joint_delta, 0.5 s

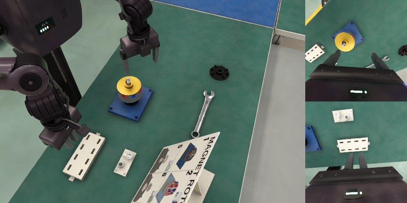R joints 135 48 -134 119 -69 20 -42, 425 -239 151, 0 0 -100, 26 -97 0, 15. L joints 132 27 -119 115 -67 30 -30, 422 95 197, 0 0 -100, 41 91 0, 98. Torso joints 731. Base. Camera 812 -339 812, -35 45 -82, 79 61 -1

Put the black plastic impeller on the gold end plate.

R501500500500499501500500 L496594374363472491388500 B500500500
